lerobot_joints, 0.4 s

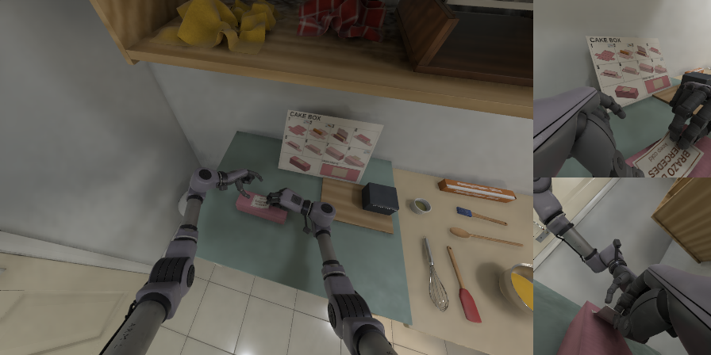R joints 18 -1 55 -85 68 74, 548 -15 95, 27 74 -62, 25 57 78, 0, tips 16 42 122, 21 54 124, 5 55 124, -12 43 56, -28 40 51. L joints 35 4 48 -119 69 141, 614 56 110, -21 -58 -79, -84 52 -16, 52, tips 15 -1 124, 25 -92 125, 5 -44 74, -11 -40 66, -27 -37 60. Torso joints 567. Base. Head 0 57. Camera 230 0 786, 54 0 -84, 0 -100 0
{"right_j1.pos": 18.3, "right_j2.pos": -0.7, "right_j3.pos": 55.0, "right_j4.pos": -85.3, "right_j5.pos": 68.4, "right_j6.pos": 74.4, "right_grip.pos": 0, "right_thumb_x.pos": 16.0, "right_thumb_y.pos": 41.7, "right_thumb_z.pos": 122.5, "right_index_x.pos": 21.1, "right_index_y.pos": 54.0, "right_index_z.pos": 124.2, "right_middle_x.pos": 5.0, "right_middle_y.pos": 55.3, "right_middle_z.pos": 124.1, "right_ring_x.pos": -11.8, "right_ring_y.pos": 42.8, "right_ring_z.pos": 55.5, "right_little_x.pos": -27.7, "right_little_y.pos": 40.1, "right_little_z.pos": 50.8, "left_j1.pos": 35.4, "left_j2.pos": 4.3, "left_j3.pos": 48.5, "left_j4.pos": -118.5, "left_j5.pos": 69.3, "left_j6.pos": 140.7, "left_grip.pos": 54, "left_thumb_x.pos": 14.9, "left_thumb_y.pos": -1.0, "left_thumb_z.pos": 123.9, "left_index_x.pos": 24.6, "left_index_y.pos": -91.9, "left_index_z.pos": 125.4, "left_middle_x.pos": 5.0, "left_middle_y.pos": -43.6, "left_middle_z.pos": 74.2, "left_ring_x.pos": -11.3, "left_ring_y.pos": -39.9, "left_ring_z.pos": 65.9, "left_little_x.pos": -27.0, "left_little_y.pos": -37.5, "left_little_z.pos": 59.6, "t1.pos": 566.7, "forward.pos": 0.0, "left.pos": 0.0, "turn_left.pos": 0.0, "pan.pos": -0.1, "tilt.pos": 57.3}

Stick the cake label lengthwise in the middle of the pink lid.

{"right_j1.pos": 18.3, "right_j2.pos": -0.6, "right_j3.pos": 54.7, "right_j4.pos": -85.3, "right_j5.pos": 68.4, "right_j6.pos": 74.1, "right_grip.pos": 0, "right_thumb_x.pos": 15.8, "right_thumb_y.pos": 44.3, "right_thumb_z.pos": 121.6, "right_index_x.pos": 21.1, "right_index_y.pos": 52.8, "right_index_z.pos": 124.1, "right_middle_x.pos": 5.0, "right_middle_y.pos": 53.8, "right_middle_z.pos": 123.0, "right_ring_x.pos": -11.6, "right_ring_y.pos": 42.5, "right_ring_z.pos": 55.6, "right_little_x.pos": -27.5, "right_little_y.pos": 40.2, "right_little_z.pos": 50.8, "left_j1.pos": 35.4, "left_j2.pos": 4.3, "left_j3.pos": 48.6, "left_j4.pos": -118.5, "left_j5.pos": 69.3, "left_j6.pos": 140.7, "left_grip.pos": 54, "left_thumb_x.pos": 15.0, "left_thumb_y.pos": -1.1, "left_thumb_z.pos": 123.9, "left_index_x.pos": 24.4, "left_index_y.pos": -92.1, "left_index_z.pos": 125.4, "left_middle_x.pos": 5.0, "left_middle_y.pos": -43.6, "left_middle_z.pos": 74.3, "left_ring_x.pos": -11.4, "left_ring_y.pos": -39.9, "left_ring_z.pos": 66.0, "left_little_x.pos": -27.1, "left_little_y.pos": -37.5, "left_little_z.pos": 59.7, "t1.pos": 566.7, "forward.pos": -0.1, "left.pos": 0.0, "turn_left.pos": 0.0, "pan.pos": -0.1, "tilt.pos": 57.3}
